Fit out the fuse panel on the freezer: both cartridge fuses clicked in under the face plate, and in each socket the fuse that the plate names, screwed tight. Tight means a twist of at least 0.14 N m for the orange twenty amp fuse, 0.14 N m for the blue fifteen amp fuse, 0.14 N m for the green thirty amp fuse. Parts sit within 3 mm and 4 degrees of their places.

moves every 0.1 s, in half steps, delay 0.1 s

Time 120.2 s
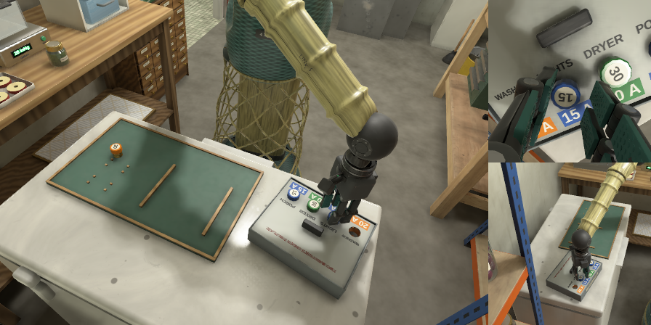C548 R562649356500600500477500597037e489534430

R400484554500448500500e391460523
R392494559500444500500e385470525
R390500559502442500500e383478527
R390500559502442502500e383484531
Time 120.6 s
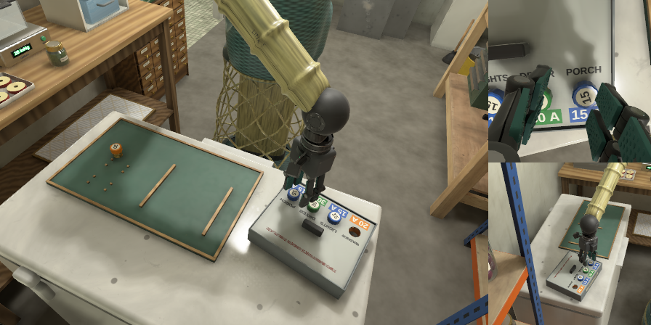C548 R541646368500600499442501581048e466525434

R390500561502442502500e383490535
R390500561502442502500e384494541
R388500561502442502500e384498547
R388502561502442502500e386502551
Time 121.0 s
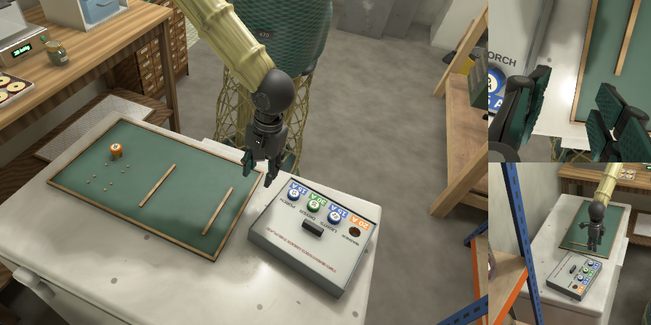C548 R517645381500600499412501548048e441522442

R390502561502442502500e386506557
R390500561502442502500e389510563
R388500561502442502500e391512569
R388500559502442502500e393516575
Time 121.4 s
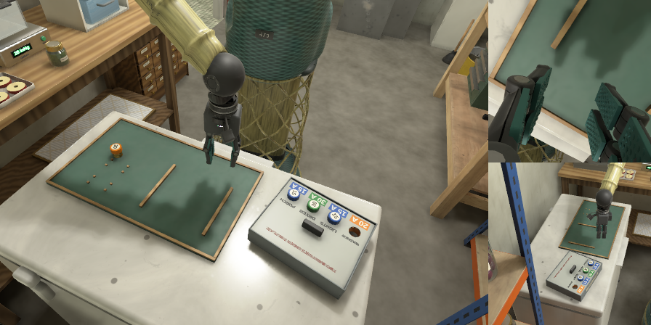C548 R493645394500600499400500506048e416524455

R390502561502442500500e397520580
R390502561502442502500e400524588
R390500561500444502500e404526594
R390500561502444502500e408528600
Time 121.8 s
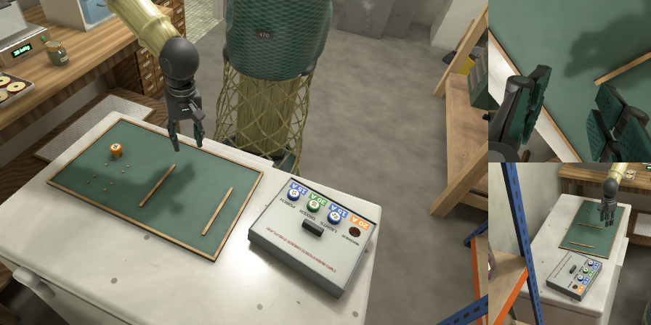C548 R469646407501600499407500463048e392528473

R390500561502444502500e416532604
R396502556502446502500e422536605
R412502550502452502500e440532593
R430502539502462502500e457526574
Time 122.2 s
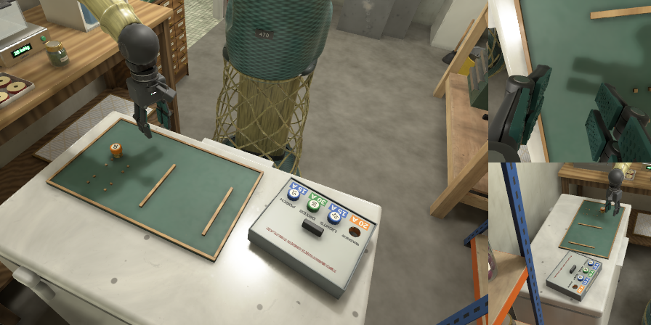C548 R446646420501600499430500429048e373535496

R453500526502474502500e472518551
R471500517500484502500e483512531
Re493504514
R496500502
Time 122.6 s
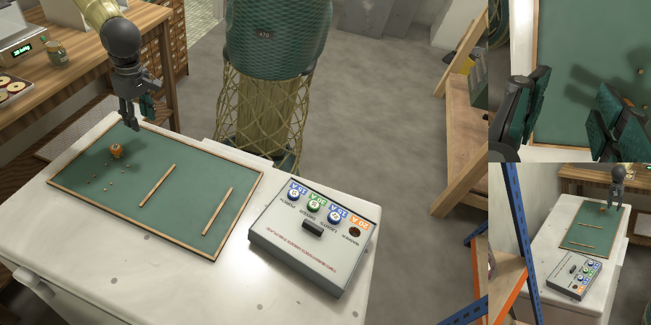C548 R437646425501600499444500417048e365540509

R500500500502500502500
hold
R500500498500500500496
R488502489
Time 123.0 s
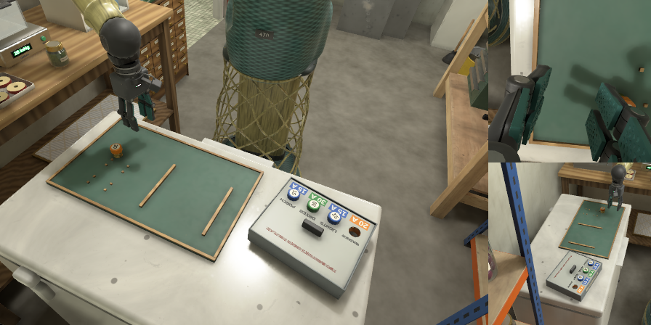C548 R437646425500600500444500417048e365540509

R473508473
R452514452e499514486
R437522437e499520480
R444536446e501522476
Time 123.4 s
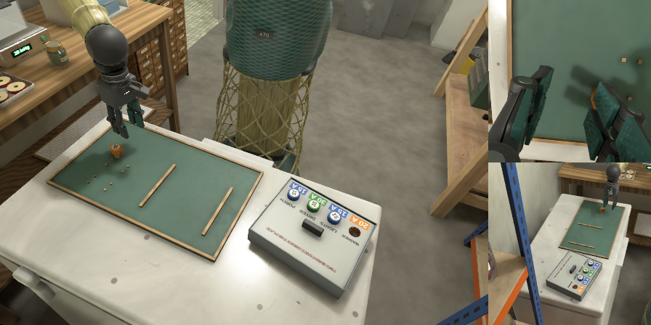C548 R429648417501600500444500417044e365541508

R462546464e501522476
R483540483e501518480
R496528494e500510490
R500512500e500504496
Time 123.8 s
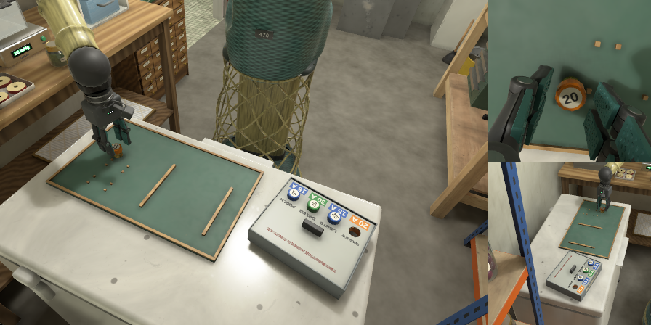C548 R422657410501600500444501417044e365546503

Re500502500
hold
R502500500
R502500500500500500468
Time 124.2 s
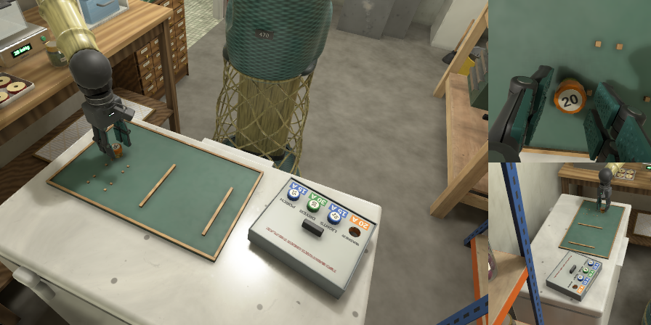C548 R421658410500600500444500417044e365546502

hold
hold
hold
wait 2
R502480500
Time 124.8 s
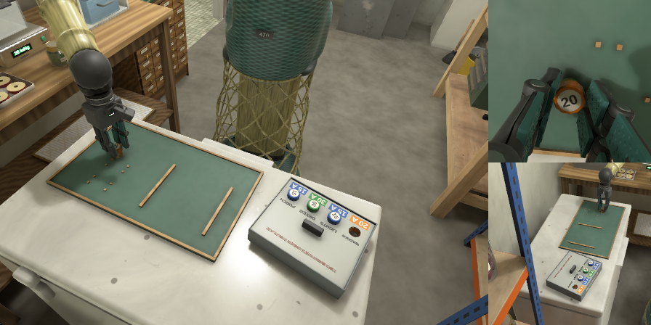C548 R422658410501600500444500417029e365546502

R504456500
R516426495500494500500e505474514
R533410487500482500500e514468499
R571434471502464502500e530466459
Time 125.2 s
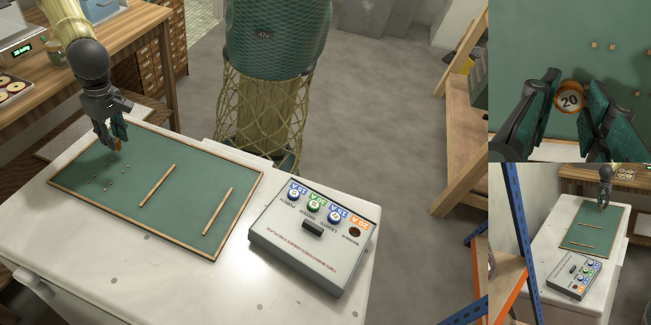C548 R423649410501600499445500416029e366543504

R604468456502448502500e547472418
R620492449500440500500e556484402
R622498449500438498500e558490403
R620500453500438498500e562496405
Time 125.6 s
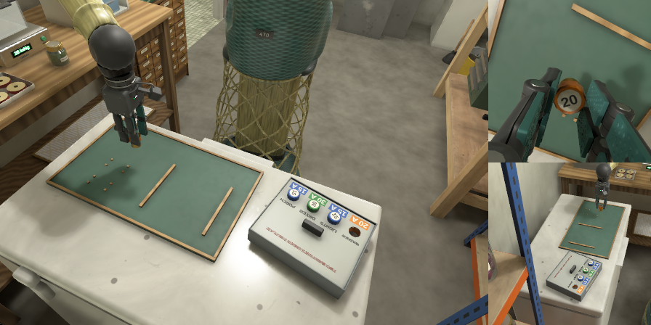C548 R443639402499600500478500402029e375537490

R620500451498438498500e564502407
R622500449498438498500e568506409
R622500451500438498500e570510413
R620502451500438498500e576514415
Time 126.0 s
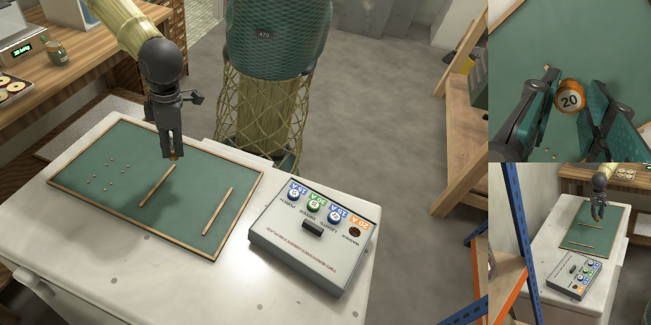C548 R469639391500600501525501403029e390536469

R620502451498438498500e579518419
R620500451498438498500e581520423
R620500451498438498500e585522426
R622500451498438498500e589528428
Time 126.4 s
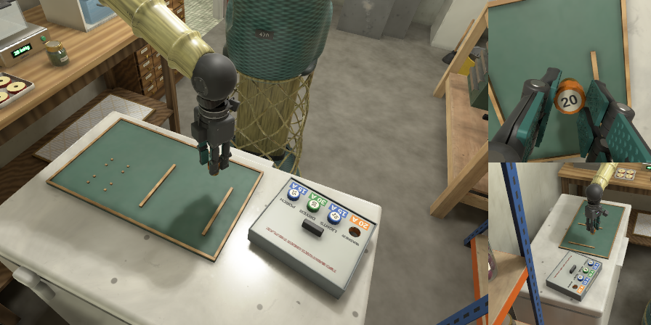C548 R495639380500600501567501425029e408540451

R620502451498440500500e591534432
R620502451498438500500e595532438
R620500451498438498500e598530444
R620500449498438498500e600534448
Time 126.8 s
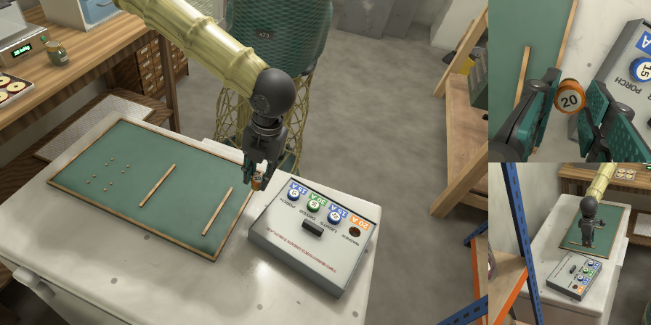C548 R521639370499600501593501464029e429546436

R618502449498438498500e604538452
R618502451498438498500e608540457
R620502451498438500500e617540463
R618500451498440500500e621540469
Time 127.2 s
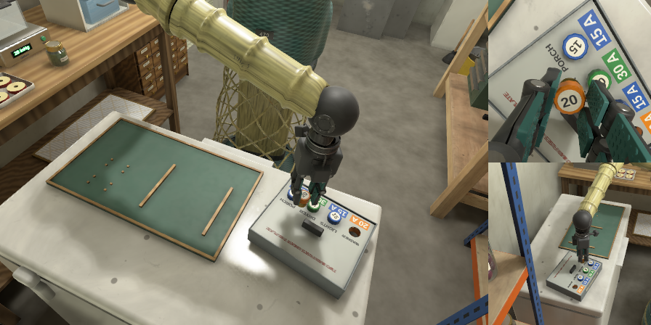C548 R547639359500600501599500510029e452554425

R612502453498442498500e615540477
R592512462498452498500e595540486
R567522471496464498500e576536489
R535528482498480498500
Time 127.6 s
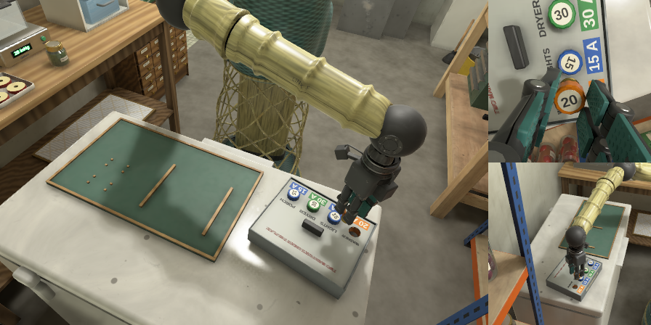C548 R571640349500600501586500550029e477563420

R512526493498494500500
R500516498
hold
hold
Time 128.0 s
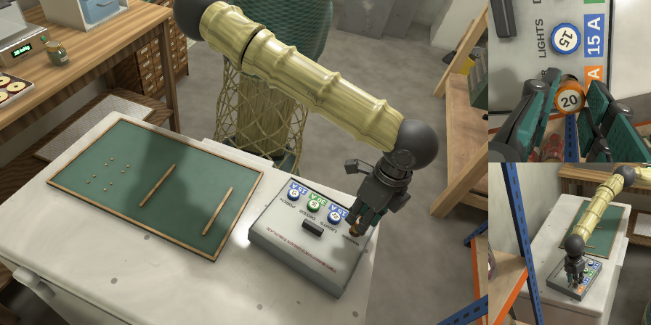C548 R576645347500600500581500558029e483567419

hold
R498512500
R498524500
R500526500
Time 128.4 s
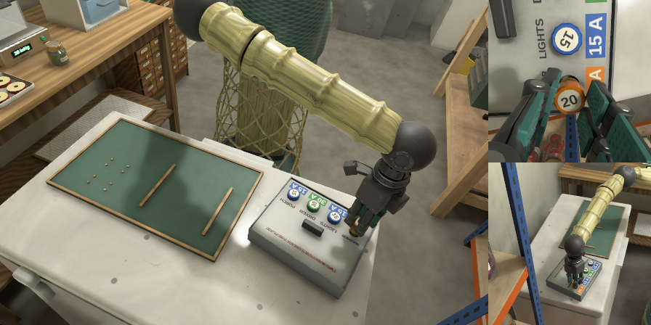C548 R576647347500600500581500558029e483568419

R500522500
hold
R498506502
hold
hold
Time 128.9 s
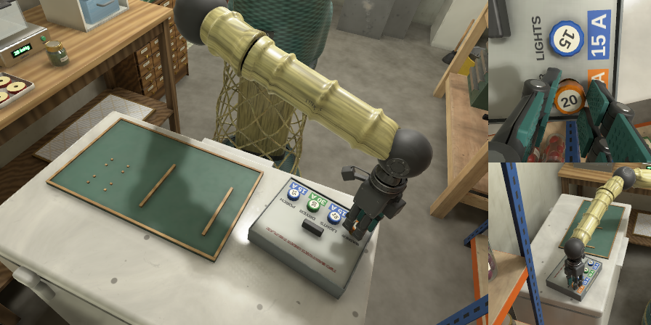C548 R576650347500600500581500558029e483569419

R498506500500532500500e496504500
R498506500500568500500
R498506500500588500500
R498506500502600500500
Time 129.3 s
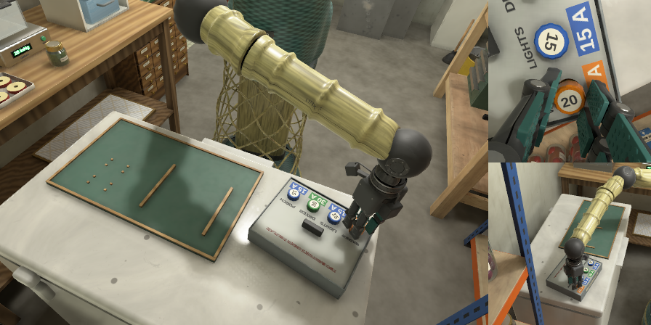C548 R576650347500600500596500528029e483569419

R498504500502606500500
R498504500500606502500
R498504502500606502500e514478503
R498504502502606500500
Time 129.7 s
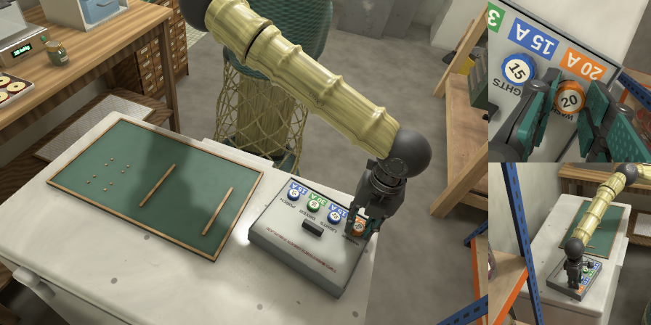C548 R576651347500600500587500451029e486563420

R498504500502604500500e516480503
R498504502502606502500
R498504502502606502500e516478505
R500504502502606502500
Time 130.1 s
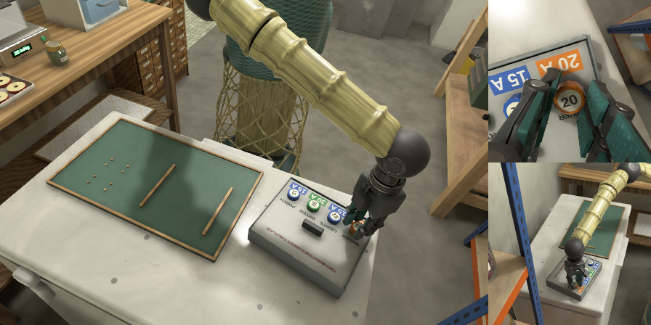C548 R576651347501600500526499403029e489557421

R500504502502606502500e522480507
R500502502502604502500
R500502502502604502500
R500502502504606500500e524478509
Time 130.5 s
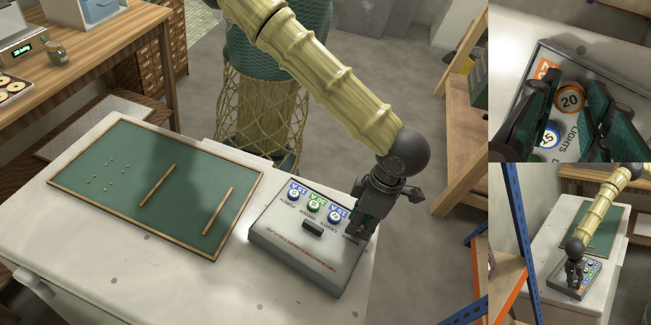C548 R576651347501600499449499414029e492552423

R500502502502610500500
R500502502502610500500e526478511
R500502502502610500500
R502502502502604500500
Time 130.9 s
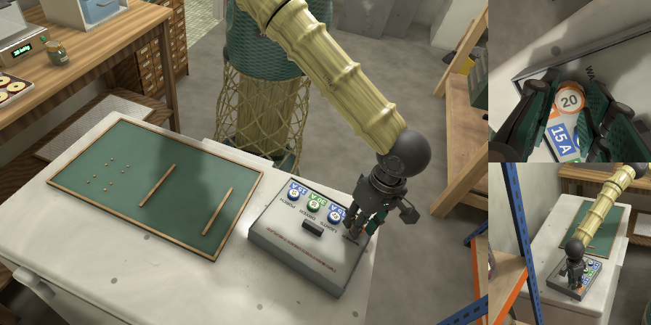C548 R576651346500600499402500480029e498546426

R502502502502594500500e518490507
R502502502502590500500e500500502
R500502502502588498500e498502498
R500500502502588500500e496504498
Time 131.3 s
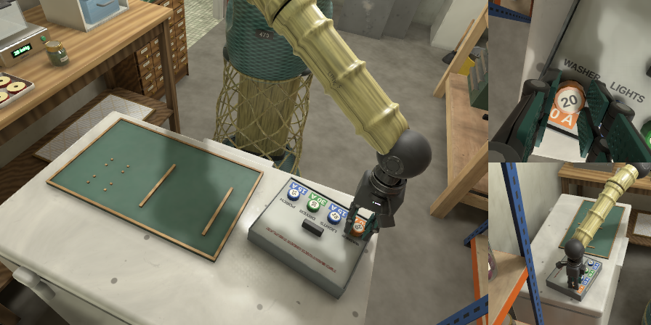C548 R576651346500600499414500551029e503543428

R500500502500588500500e498502498
R500500502500588500500e498502498
R502500502502586500500e502502500
R502500502502576500500e496504500
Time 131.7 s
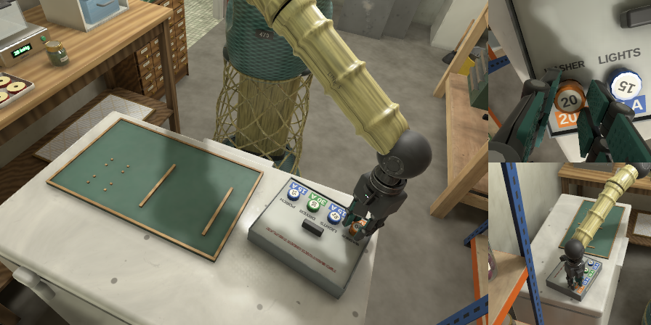C548 R576651346499600500464500593029e503543428

R502500502500562500500e488510495
R500500502500538500500
R500500502502512500514
hold
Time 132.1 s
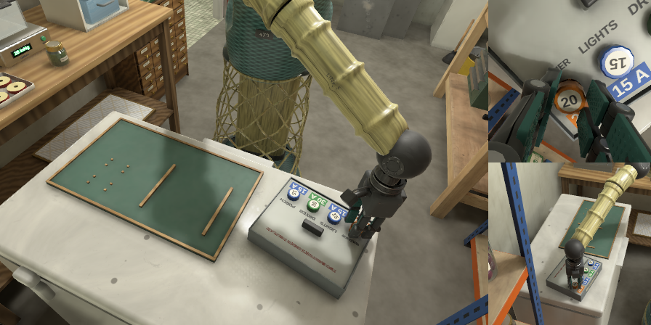C548 R576651346500600500502500600030e502544427

R502498500500500500500
R500498500
R500500500500498500500
R500500500500472500500e486510495
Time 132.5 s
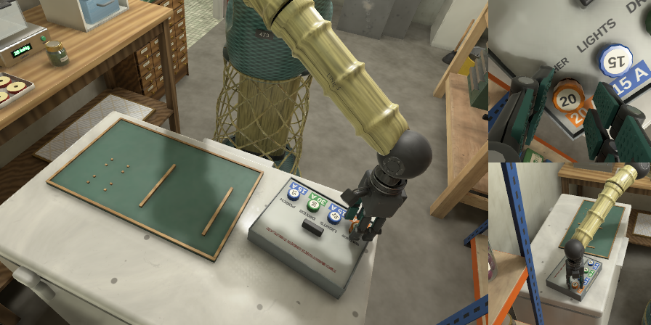C548 R576651347499600500502500600043e502544427

R500500500500440500500e472522489
R500500500500414498500e445552476
R498500500500396498500e418592465
R496500498500392500500e425606469
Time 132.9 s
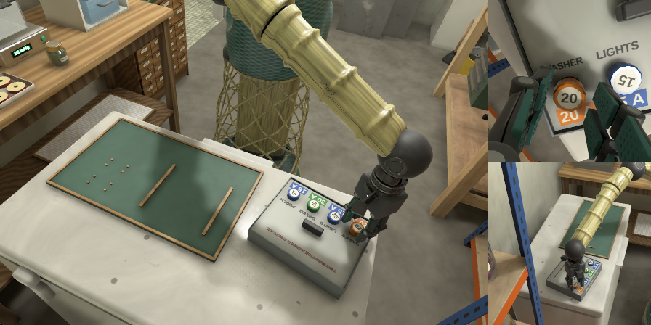C548 R576651347500600500453500588043e495550424

R496502498498394500500e455578480
R500502500498396500500
R502500502500398500500e492522496
R500498502500400500500
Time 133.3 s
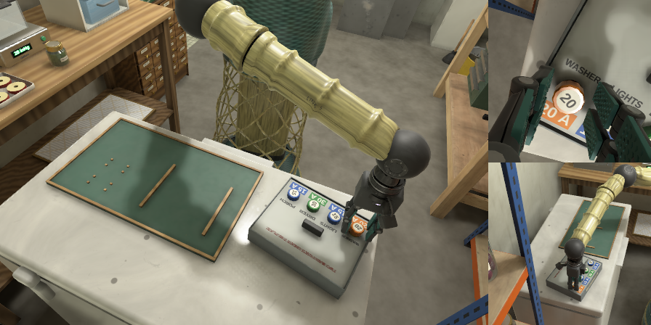C548 R576651347500600499404500526043e484566419

R498502500500400500500e492522496
R500500500500400500500
R502500500500400500500e496518498
R502498500500400500500
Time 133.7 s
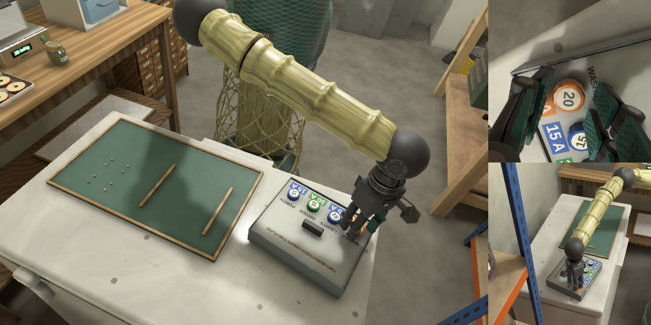C548 R576651347500600500412500452043e483570419

R500502500500400500500e496518498
R500500500500402498500
R500500500498402498500e492512498
R500500502498400500500e496512498
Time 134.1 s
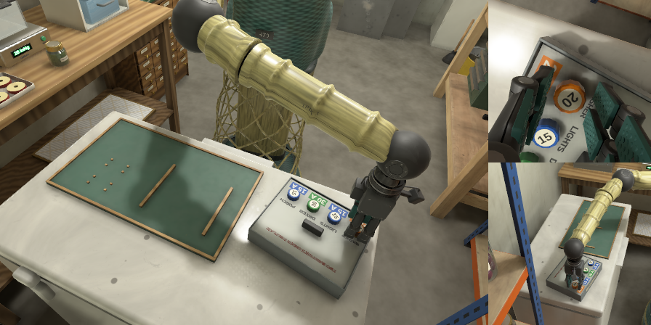C548 R576651347501600500470500405043e482574418

R500500502500400500500e498516498
R500500500500400500500
R500500500500400500500e498510500
R502500500498400500500
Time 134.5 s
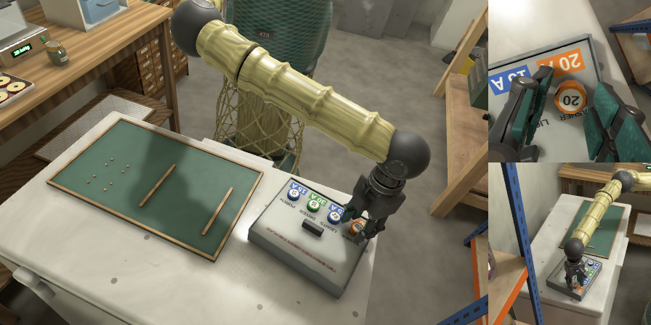C548 R576651347500600500544500410043e481576418

R502500500498400500500e500514498
R500500500500400500500
R498500500500400500500e498514498
R500498500500400500500
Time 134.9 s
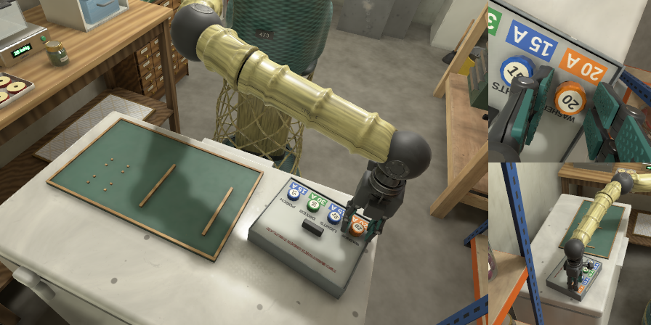C548 R576651347500600500594500466043e481579418

R502500502500400498500e496508500
R502500502500402498500
R500500500500418500500e500508500
R500500500500440500500
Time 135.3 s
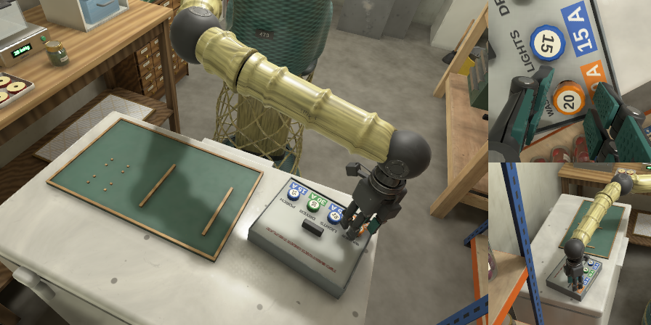C548 R576651347500600500592500539043e480580418

R500500500500466500500
R500498500500488500500
hold
hold
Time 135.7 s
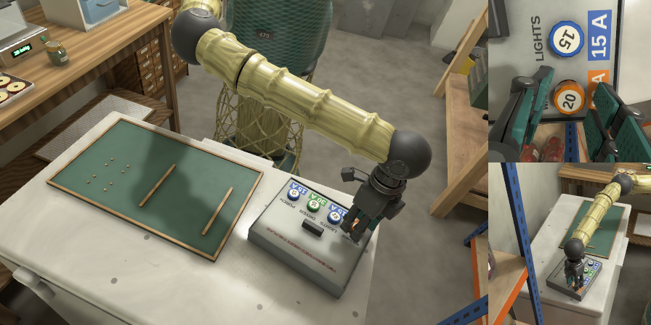C548 R576651347500600500581500558043e481581418

R500500500500500500469
hold
hold
hold
R500500500500504500500
